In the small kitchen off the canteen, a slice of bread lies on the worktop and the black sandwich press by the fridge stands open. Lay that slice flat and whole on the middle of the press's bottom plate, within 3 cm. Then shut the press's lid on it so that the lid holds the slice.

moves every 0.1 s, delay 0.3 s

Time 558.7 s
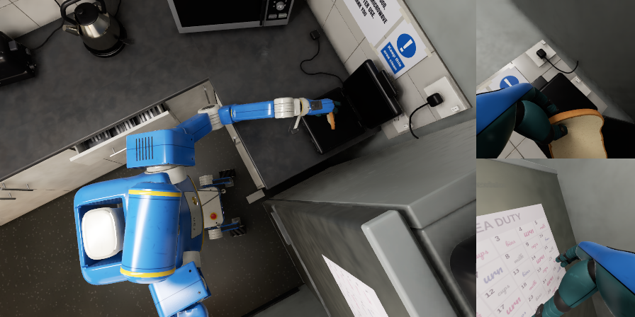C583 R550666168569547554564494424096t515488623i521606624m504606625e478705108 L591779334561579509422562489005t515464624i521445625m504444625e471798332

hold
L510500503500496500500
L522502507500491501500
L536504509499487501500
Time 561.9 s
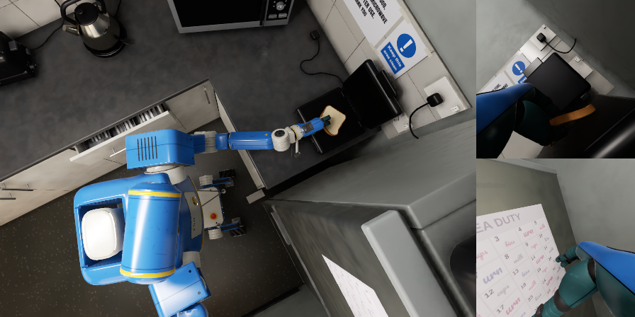C583 R550666168569547554564494424096t515488623i521606624m504606625e478705108 L592807329566567534440574470011t515467624i521442625m504440625e464812310

L474486488
L477473490499500501500
L494460499498500503500
L514454510497500505500e534481524
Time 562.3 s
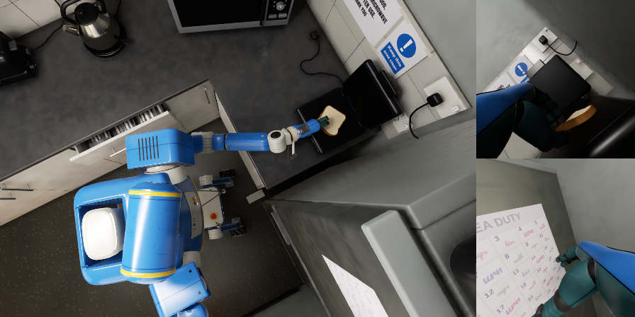C583 R550666168569548554564494424096t515488623i521606624m504606625e478705108 L586806326566567534440574470030t515476624i521431625m504431625e460814309

L527451517497500506500
L531451519497500506500
L531450518497500506500
L530449517497500506500
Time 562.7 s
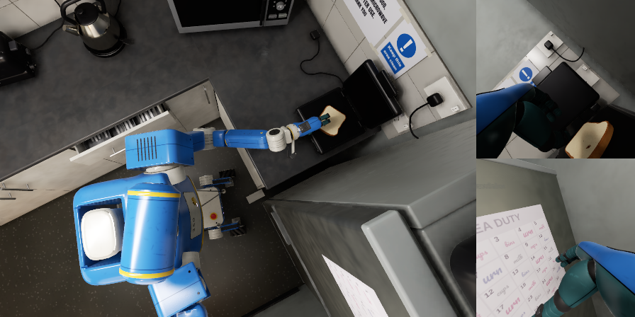C583 R550666168569547554564494424096t515488623i521606624m504606625e478705108 L586791326563571532437571468030t515476624i521431625m504431625e463811313

L529450517497500506500
L530450518497500505500
L530451518497500505500
L531451519497500505500
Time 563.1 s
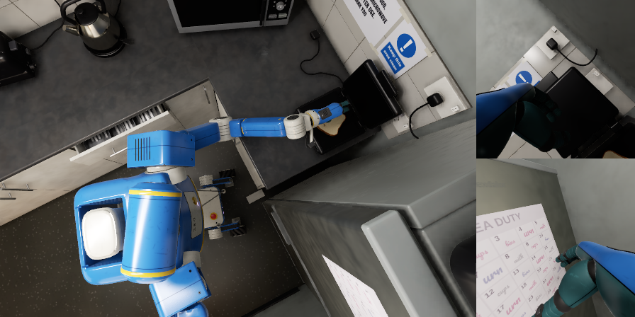C583 R550666168569547554564494424096t515488623i521606624m504606625e478705108 L598773333557577529431564465030t515476624i521431625m504431625e481799321

L532451519498500505500
L533454519498500505500
L537460521498500504500
L541469522498500503500
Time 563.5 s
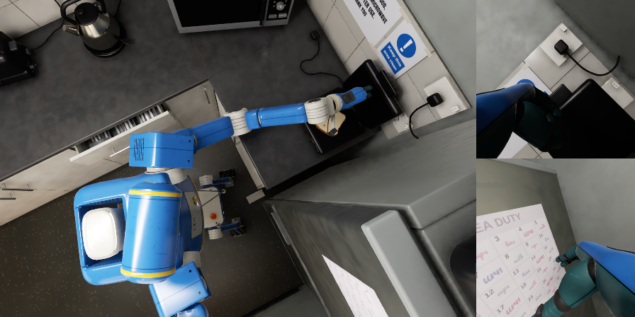C583 R550666168569547554564494424096t515488623i521606624m504606625e478705108 L611755340551582525427557463030t515476624i521431625m504431625e498780323

L540488521
L533507518
L519522511
L507524505
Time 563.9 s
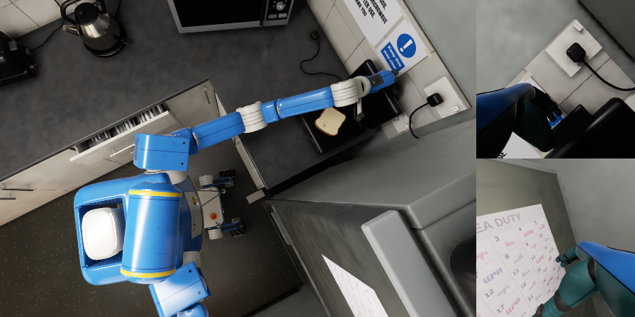C583 R550666168569547554564494424096t515488623i521606624m504606625e478705108 L626742348546586523423551461030t515476624i521430625m504431625e511756322

L499517502
hold
L499501501500500500500t500499500
hold
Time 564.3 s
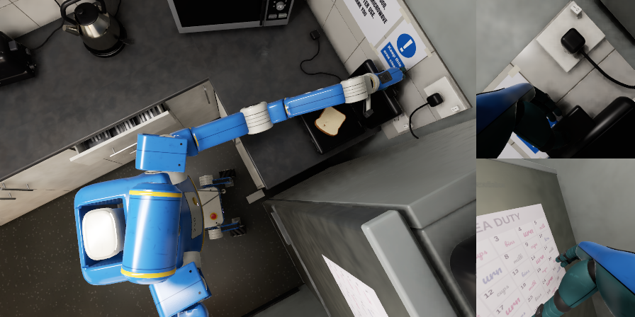C583 R550666168569547554564494424096t515488623i521606624m504606625e478705108 L633749351546586523423551461031t515476624i521430625m504431625e514747318

hold
hold
Li500512500m500511500
hold
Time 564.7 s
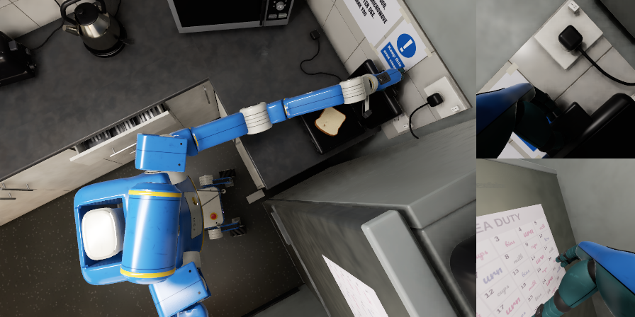C583 R550666168569547554564494424096t515488623i521606624m504606625e478705108 L633749351546586523423551462031t515477624i521430625m504431625e514748318

Lt500498500i500502500m500499500
Lt501494499i500496499m500494500
Lt501493499i500496499m500494500
Lt501490498i500501499m500501499
hold
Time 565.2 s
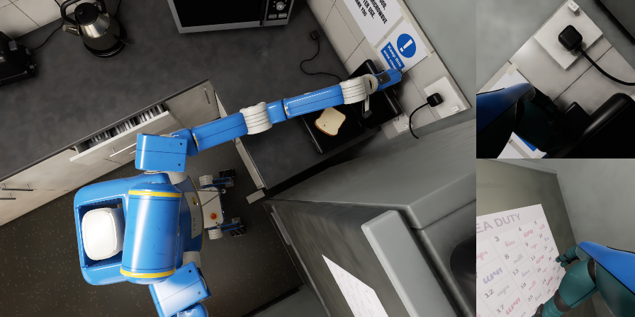C583 R550666168569547554564494424096t515488623i521606624m504606625e478705108 L633750351546586523423551462022t515476624i521440626m504439625e514748318

hold
Lm500501500
hold
hold
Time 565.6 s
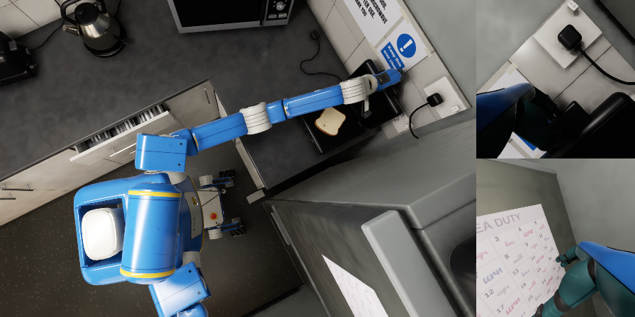C583 R550666168569547554564494424096t515488623i521606624m504606625e478705108 L632750351546586523423551461021t515473624i521438624m504436624e514748318

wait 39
L494497499
L485496494500500499500
L472496488501500498500
L460498482501500497500t500497500i499503500m500501500
L451502477501500497500t500497500i499505499m500502500e474552513
L446507475501500497500t500496500
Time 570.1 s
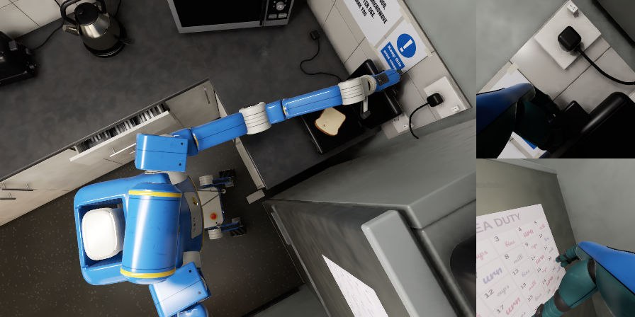C583 R550666168569547554564494424096t515488623i521606624m504606625e478705108 L631750350546586523423551462018t516469623i521437625m504436624e513752319

L446512475501500497500t500494499i500506499m500503500
L447519475502500497500i500505499
L450524476502500497500t500494498m500503499
L452530477503500495500t500494498i500506498m500503499
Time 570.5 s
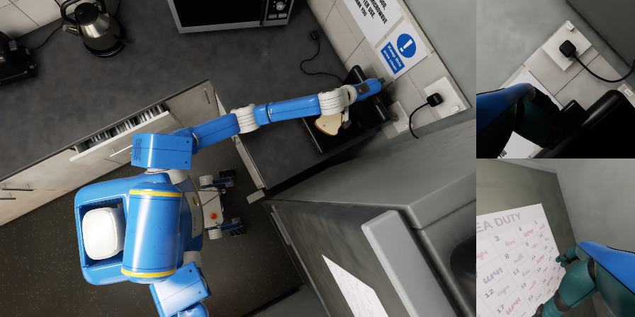C583 R550666168569548554564494424096t515488623i521606624m504606625e478705108 L614750342550583525426555463013t516466623i521438625m504437625e503771324

L454535479503500494500
L457540480503500493500t500493498i500505499
L461544482504500493500i500504499m500501500
L465548484505500492500
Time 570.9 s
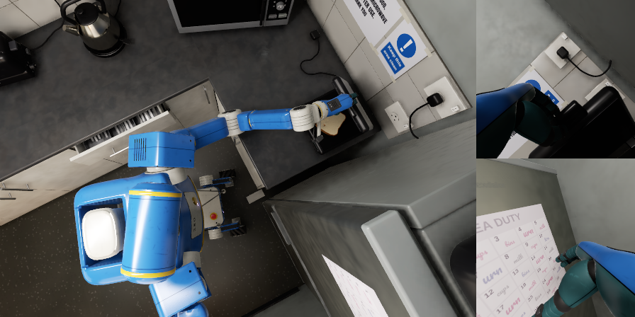C583 R550666168569547555564494424096t515488623i521606624m504606625e478705108 L595759332554579527429561464011t516465623i521440625m504439624e490790324

L469551487505500490500t500491497e439534483
L473553489505500488500e439529478
L479550492506500489500e446523475
L485544494505500491500e458517473
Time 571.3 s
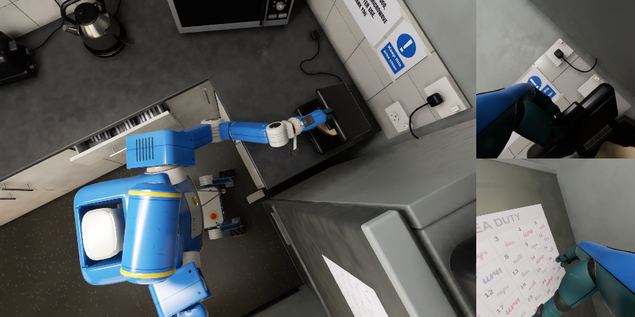C583 R550666168569547555564494424096t515488623i521606624m504606625e478705108 L580775325562572531436570468011t516466624i521441624m504440624e469806320

L490535496504500493500e471511476
L493528498503500494500e480507484
L496520500502500496500e488503494
L497514501501500497500i500502500e493501501
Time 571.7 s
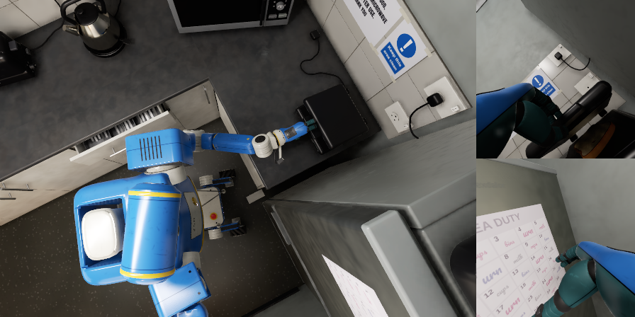C583 R550666168569547554564494424096t515488623i521606624m504606625e478705108 L572793321572560536447580473012t516467624i521441624m504440624e448816311

L498510501e496500502
L498508501501500499500e497500500
L499506501
L499505501
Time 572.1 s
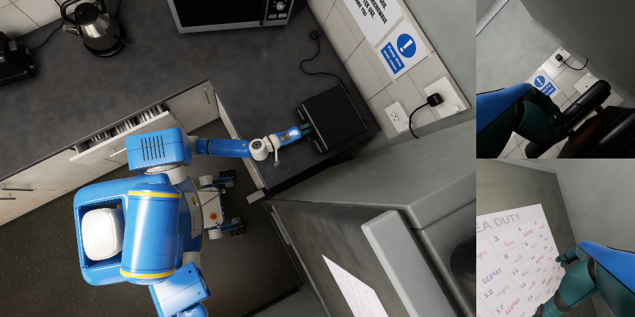C583 R550666168569547554564494424096t515488623i521606624m504606625e478705108 L571801320576553538453585476013t516468624i521441624m504439624e442818306

L499504501
L499504501500500500500
L499503501
L499504501500500500500e499499504
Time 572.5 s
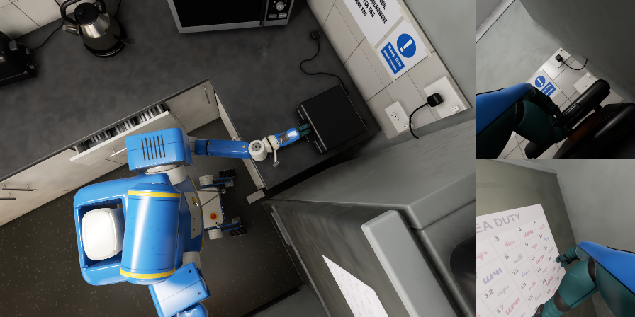C583 R550666168569547555564494424096t515488623i521606624m504606625e478705108 L570804320577551539454586477014t516468624i521440625m504439625e441818305

Le500498507
hold
hold
hold
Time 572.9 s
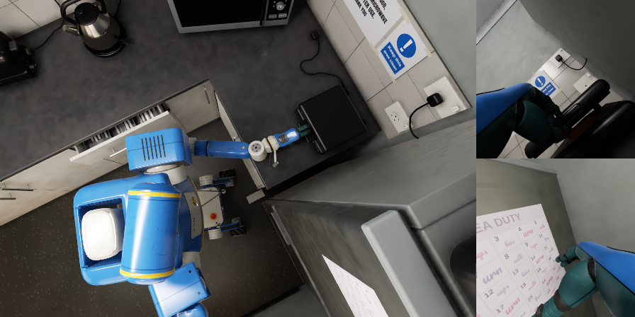C583 R550666168569547554564494424096t515488623i521606624m504606625e478705108 L570805320577550539455587478014t516468624i521440625m504438625e440818305

L496499500t499491498m500501500
L492499498t500497499i500501500
L485498495t500501500i500499500m500499500
L478496492t500503500i500498500m500497500
L469491491498499501500t500504500i500495500m500495500
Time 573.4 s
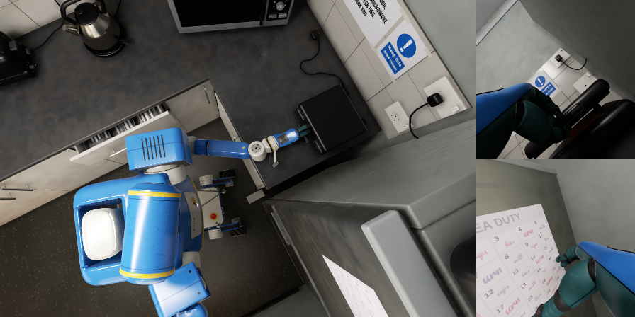C583 R550666168569547554564494424096t515488623i521606624m504606625e478705108 L570806319577550539455587478015t516469624i521440625m504438625e440818306

L464488493498498503500t500513500i500486500m500487500e473500501
L463485499497497505500t499512500i500487500m500488500e475498506
L465484505496496507500e478496510
L470484508496496507500e483496508
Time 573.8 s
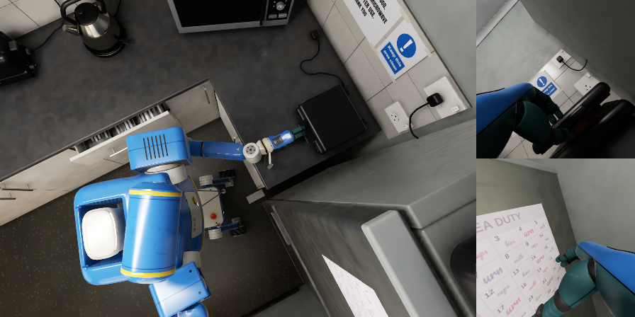C583 R550666168569548554564494424096t515488623i521606624m504606625e477705108 L563805317577551539455586477021t516472624i522436625m504435625e433818304

L475486507497497506500
L484491505498498504500
hold
hold
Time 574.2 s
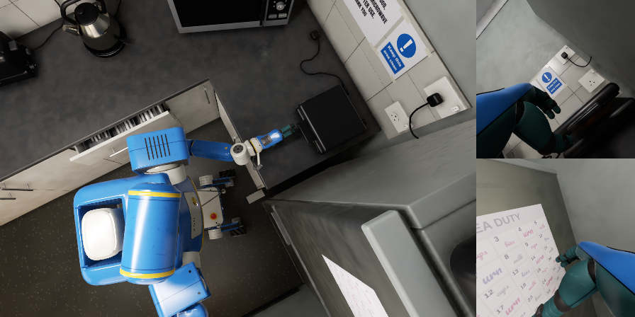C583 R550666168569547555564494424096t515488623i521606624m504606625e478705108 L550800317570559540449581471044t515483624i522424625m504424625e424817307

hold
hold
hold
hold
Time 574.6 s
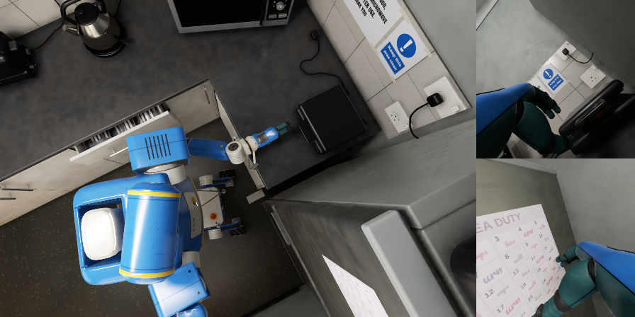C583 R550666168569547554564494424096t515488623i521606624m504606625e478705108 L546798318568562540447579469045t515483624i522424625m504423625e423817308

L498498501
hold
hold
hold
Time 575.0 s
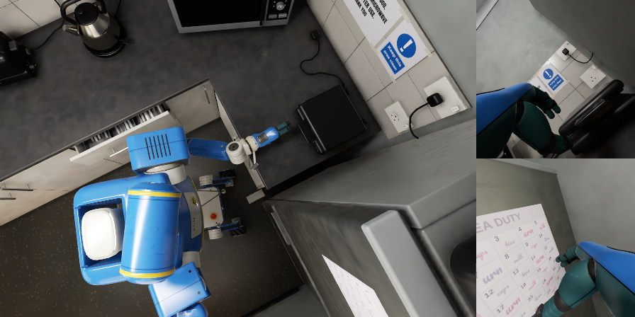C583 R550666168569547554564494424096t515488623i521606624m504606625e478705108 L546798318568562540447579468045t515483624i522424625m504423625e423817308

hold
hold
hold
hold
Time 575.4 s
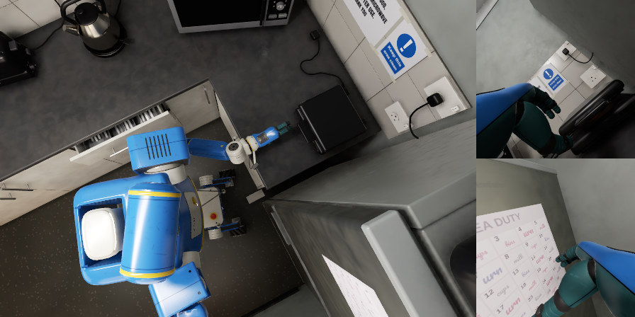C583 R550666168569547554564494424096t515488623i521606624m504606625e478705108 L546798319568562540447579468045t515483624i522424625m504423625e423817308

hold
hold
hold
hold
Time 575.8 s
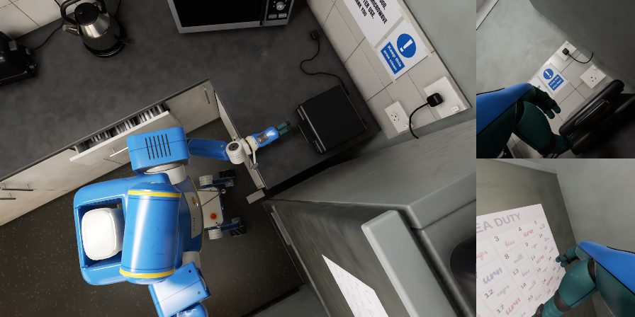C583 R550666168569547554564494424096t515488623i521606624m504606625e478705108 L546798319568562540447579468045t515483624i522424625m504423625e423817308

done
